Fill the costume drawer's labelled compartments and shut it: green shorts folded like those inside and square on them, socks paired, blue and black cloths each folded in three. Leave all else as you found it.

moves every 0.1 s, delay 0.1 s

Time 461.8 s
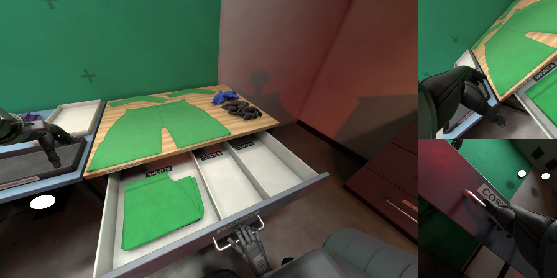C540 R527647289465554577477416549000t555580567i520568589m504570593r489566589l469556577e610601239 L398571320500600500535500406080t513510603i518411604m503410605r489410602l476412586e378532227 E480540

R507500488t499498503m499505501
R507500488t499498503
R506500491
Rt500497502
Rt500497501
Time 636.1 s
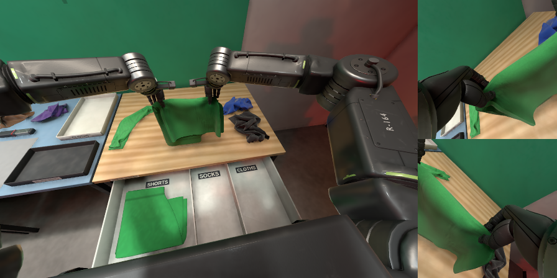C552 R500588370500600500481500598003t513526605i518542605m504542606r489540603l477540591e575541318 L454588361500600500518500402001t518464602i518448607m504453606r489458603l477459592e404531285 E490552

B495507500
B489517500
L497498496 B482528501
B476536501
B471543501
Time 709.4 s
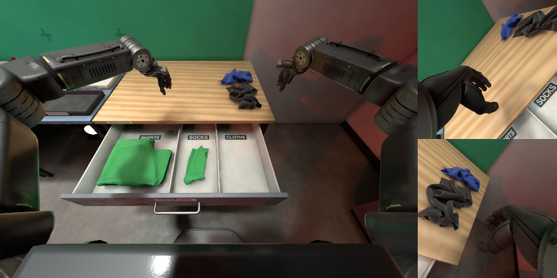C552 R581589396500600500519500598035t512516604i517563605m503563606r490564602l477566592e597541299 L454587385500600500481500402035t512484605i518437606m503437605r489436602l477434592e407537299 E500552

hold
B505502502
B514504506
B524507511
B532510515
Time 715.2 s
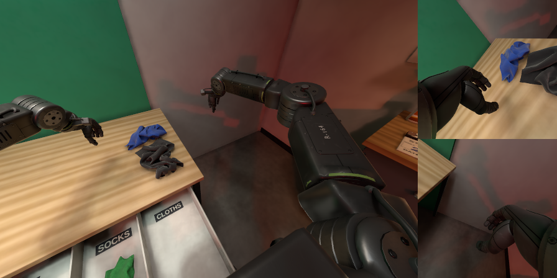C542 R504592413500600500477500597035t512516604i517563605m503563606r490564602l477566592e560545331 L393590350501600501524500403035t512484605i518437606m503437605r489436602l477434592e389541251 E475542

B529499499
B517500499
hold
hold
hold
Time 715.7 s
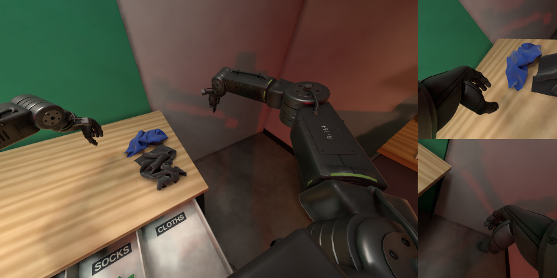C542 R505592411500600500476500597035t512516604i517563605m503563606r490564602l477566592e561544330 L394590348500600500524500403035t512484605i518437606m503437605r489436602l477434592e388540250 E475542

hold
hold
hold
hold
hold
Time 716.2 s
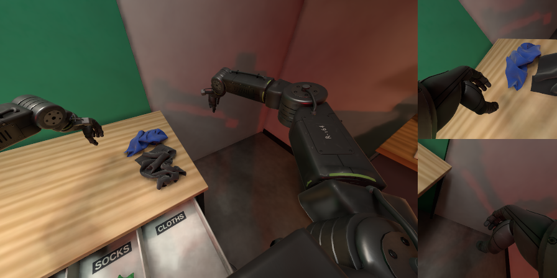C542 R504593412500600500476500597035t512516604i517563605m503563606r490564602l477566592e559544331 L394590349500600500524500403035t512484605i518437606m503437605r489436602l477434592e388541251 E475542

hold
hold
hold
L508505500500494500500t500499500i500502500m500501500r500504500l500504500
L515510501500487500500t501490498i500506499m500503499
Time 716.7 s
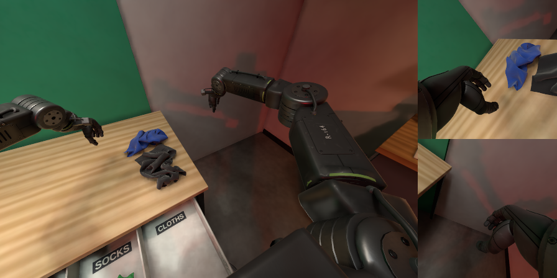C542 R504592412500600500477500597035t512516604i517563605m503563606r490564602l477566592e559544331 L394590349500600500524500403035t512484605i518437606m503437605r489436602l477434592e388541251 E475542

L521514502500483500500t500497500i500503500m500502500r500502500l500501500
L522515503500482500500t501492499i500505499m500503500r500501500l500501500
L522516503500482501500t501483496i499510498m500506499r500501500l500501500
L522516502500482501500t500502500i500499500m500501500
L522516502500482500500i500496501
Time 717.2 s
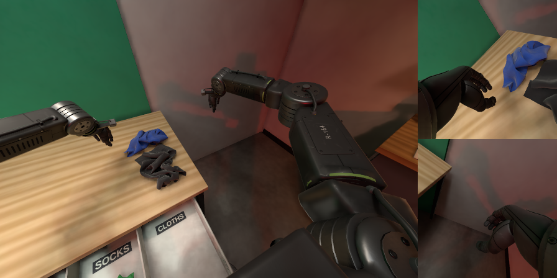C542 R504592412500600500476500597035t512516604i517563605m503563606r490564602l477566592e559544331 L403597351500600500549500413012t513470602i517447604m503443605r489440602l477438592e392541257 E475542

L522516502500482500500
L522516502500482500500e520503521
L521515503500483500500
L516516504500489500500
L512518506
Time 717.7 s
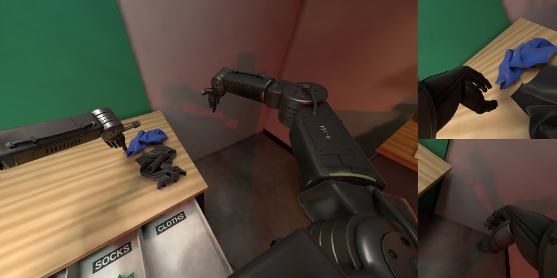C542 R504592412500600500476500597035t512516604i517563605m503563606r490564602l477566592e559544331 L412605352500600500571500429027t513480604i518441605m503441605r489441602l477438592e399542266 E475542

L509520506
L507520506
L507520506
L507519506
L508520507
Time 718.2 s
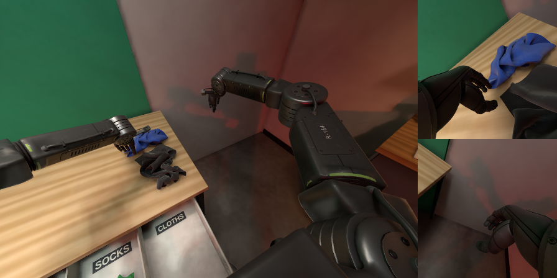C542 R504592412500600500476500597035t512516604i517563605m503563606r490564602l477566592e559544331 L416614356500600499572499431027t513480604i518441605m503441605r489441602l477438592e404547271 E475542

L507518506
L505513504
hold
hold
hold
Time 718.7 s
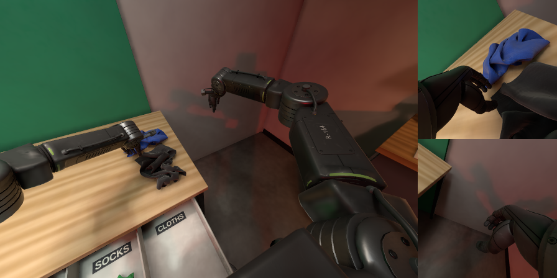C542 R504592412500600500476500597035t512516604i517563605m503563606r490564602l477566592e559544331 L419620358500600500572500431027t513480604i518441605m503441605r489441602l477438592e408552274 E475542

hold
hold
L499499498
L499498498
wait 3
L500506497e503503503
L500513496e503504502
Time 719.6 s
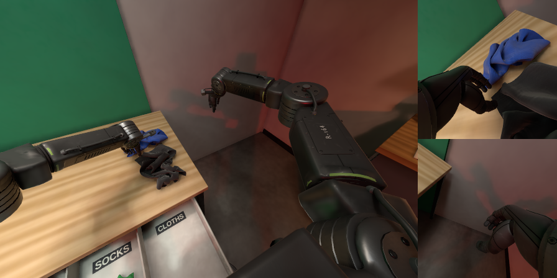C542 R504592412500600500476500597035t512516604i517563605m503563606r490564602l477566592e559544331 L418620358500600500572500431027t513480604i518441605m503441605r489441602l477438592e408552274 E475542

L501518495e502508502
L501518494
L500514495
L499510497
L499507498
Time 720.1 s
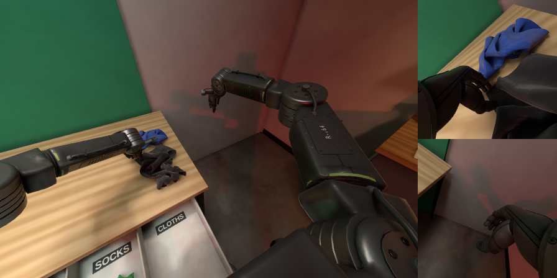C542 R504593412500600500476500597035t512516604i517563605m503563606r490564602l477566592e559544331 L419627356500600500572500431027t513480604i518441605m503441605r489441602l477438592e408555274 E475542

L500506499
L500505499
L500505499
hold
hold
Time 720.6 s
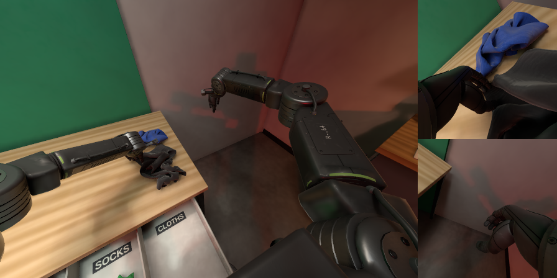C542 R504593412500600500476500597035t512516604i517563605m503563606r490564602l477566592e559544331 L419630356500600500572500431027t513480604i518441605m503441605r489441602l477438592e408557274 E475542

Lt500498500i500503500m500503500r500503500l500502500
Lt500496500i500505500m500505500r500505500l500505500
Li500505500r500505500
Lt500497500i500506500m500505500r500505500l500505500
Lt500497500i500506500m500505500r500505500l500505500
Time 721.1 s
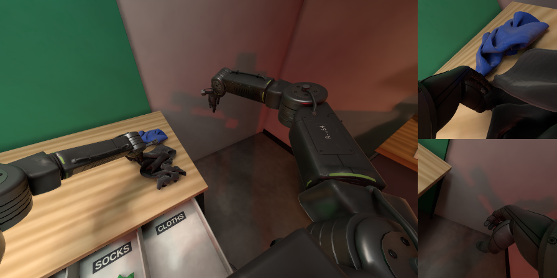C542 R504593412500600500476500597035t512516604i517563605m503563606r490564602l477566592e559545331 L419630357500600500572500431019t513477604i518445605m503445605r489445602l477443592e409557274 E475542

Li500506500m500505500r500505500l500505500
Lt500497501i500506500m500505500r500506500l500505500
Lt500497501i500506500m500505500r500506500l500505500
L500502498t500496500i500506500m500505500r500506500l500505500
Lt500494500i500507499m500505500r500506500l500506500
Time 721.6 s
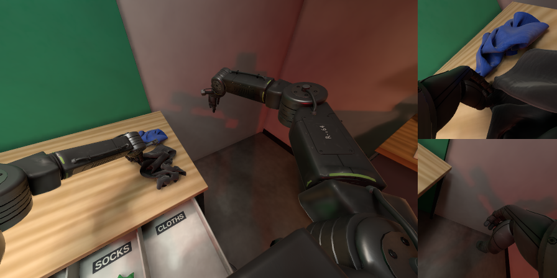C542 R504593412500600500476500597035t512516604i517563605m503563606r490564602l477566592e559545331 L418630357500600500572500431008t513474605i518454606m503453605r489454603l477451592e408557274 E475542

Lt500493500i500507498m500505500r500506500l500506500
Lt500494500i500506498m500505500r500505500l500506500
Lt500492499m500506499l500505500
Lt500491499m500505500
Lt500492498i500499500m500502499
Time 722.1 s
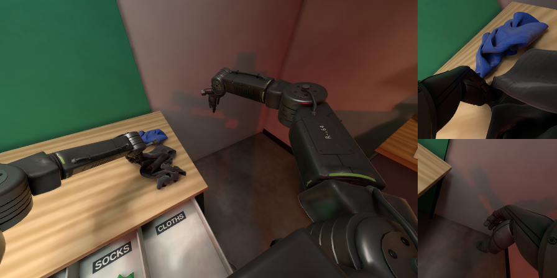C542 R504593412500600500477500597035t512516604i517563605m503563606r490564602l477566592e559545331 L419630357500600500572500431000t513469606i518460605m503459606r489461603l476459592e408557275 E475542

Lt502478492i499508497m501506497
Lt504465481i498516492m502510494
Lt505459472i497521488m502513492
Lt506460474
Lt507463475i497522487m503512494
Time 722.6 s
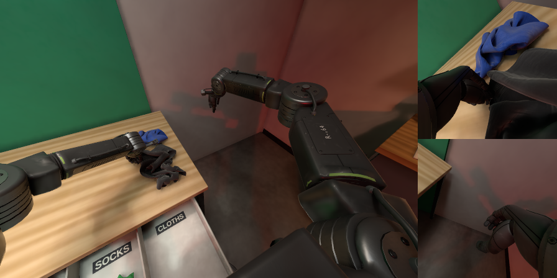C542 R504593412500600500476500597035t512516604i517563605m503563606r490564602l477566592e559545331 L419630357500600500572500431000t512461604i518460605m502460605r489462603l476460592e409557274 E475542

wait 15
Li497520488
hold
hold
L499497498
L498493497
L498489496
L498487496m503513492
L499487496
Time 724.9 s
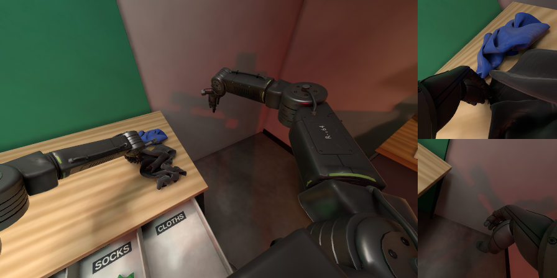C542 R504593412500600500476500597035t512516604i517563605m503563606r490564602l477566592e559544331 L418628356500600500572500431000t512459603i518461605m502459606r489462603l476460592e408556273 E475542

L498487496
L498488496
L498488496
L498488496
L498488496
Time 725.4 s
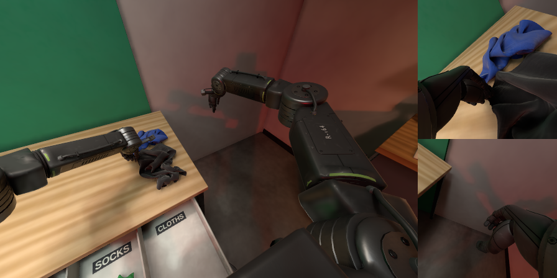C542 R504593412500600500476500597035t512516604i517563605m503563606r490564602l477566592e559544331 L417623355500600500572500431000t512459603i518461605m502459606r489462603l476460592e405553272 E475542

hold
L499496498
hold
hold
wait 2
R494499490500497500500 L496491494500501500500e497491497
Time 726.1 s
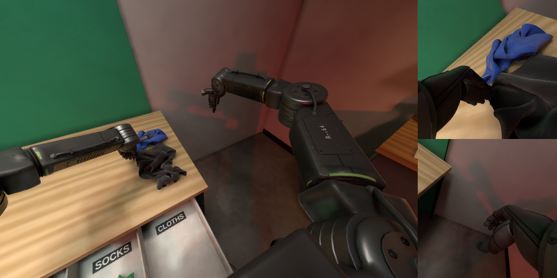C542 R504593412500600500476500597035t512516604i517563605m503563606r490564602l477566592e559544331 L417620354500600500572500431000t512459603i518461605m502459606r489462603l476460592e404551271 E475542

R489499482500494500500 L493482490500502500500
R485499476500492500500 L490475487501503500500
R484498474500492500500 L490474486500503500500
R484498474500492500500 L490475486500503500500
R484499475500492500500 L490475486500503500500
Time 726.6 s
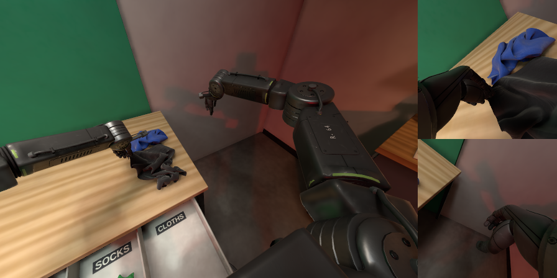C542 R500593405500600500468500595035t512516604i517563605m503563606r490564602l477566592e562544330 L414613351500600500570500429000t512459603i518461605m502459606r489462603l476460592e400546267 E475542

R484500476500492500500 L489475486500503500500
R484500476500492500500 L489475486500504500500
R484499475500492500500 L490475486500504500500
R485499475499492501500 L490475486500503500500
R485498478499493501500 L490473486500504500500e492486485
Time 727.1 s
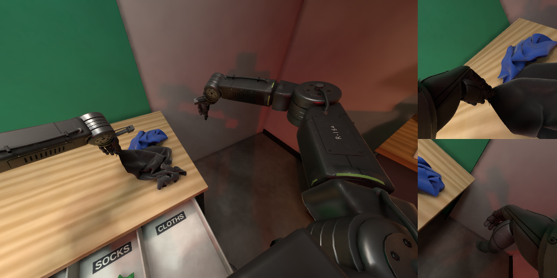C542 R493593394500600501457500590035t512516604i517563605m503563606r490564602l477566592e565543330 L409602345500600500566500425000t512459603i518461605m502459606r489462603l476460592e393540259 E475542

R486498481500494500500e497497500 L490473485499504500500
R486498482500495500500e495494500 L490472485499505500500
R487497483500496500500e494495501 L490472485500505500500
R487497483500496500500 L490472485500505500500
R487497483500496500500 L490472485500504500500
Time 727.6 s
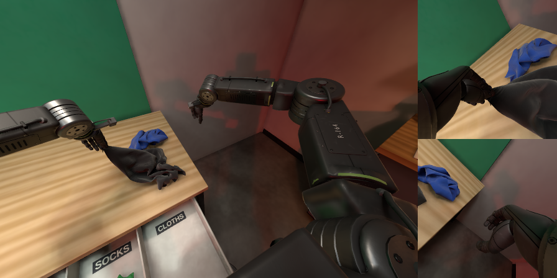C542 R486592386500600500449500586035t512516604i517563605m503563606r490564602l477566592e565541329 L405589339500600500561500421000t512459603i518461605m502459606r489462603l476460592e389534250 E475542

R487498483500496500500 L490473484500504500500
R487498483500496500500 L490472485500505500500
R486497483500496500500 L490472485500505500500
R486497482500496500500 L490472485499505500500
R487497483500496500500 L490472484499504500500
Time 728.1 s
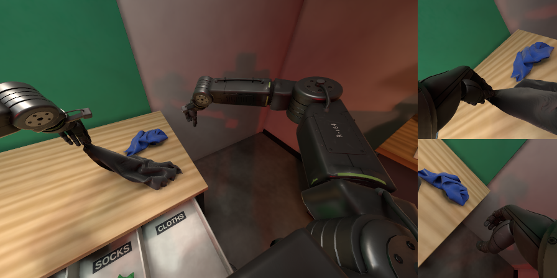C542 R480591378500600501443500582035t512516604i517563605m503563606r490564602l477566592e564541330 L400577332500600501555501416000t512459603i518461605m502459606r489462603l476460592e385530241 E475542

R487497483499496500500 L490472485500505500500
R487497483499496500500 L491472485500505500500e497492484
R488498484500497500500 L491474486500504500500e499489484
R492498488 L494482489500503500500e500492490
R497499494500499501500 Le501495496
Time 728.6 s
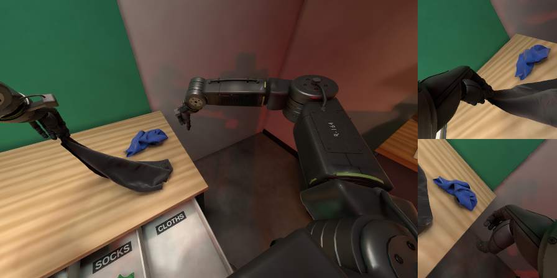C542 R475590372500600500439500579035t512516604i517563605m503563606r490564602l477566592e561540330 L396566326500600500549500413000t512459603i518460605m502459606r489462603l476460592e383527233 E475542

hold
hold
hold
hold
L501499499
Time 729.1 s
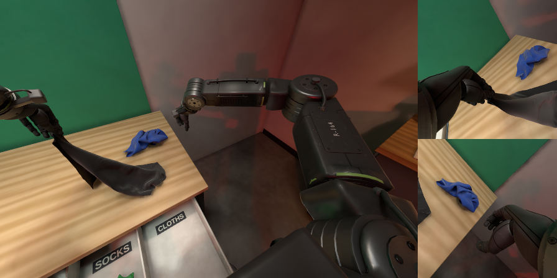C542 R473590370500600500438500578035t512516604i517563605m503563606r490564602l477566592e561540330 L395562324500600500547500412000t512459603i518460605m502459606r489462603l476460592e383525231 E475542

R501499499 L502499499
L502499500
hold
R501499499
hold
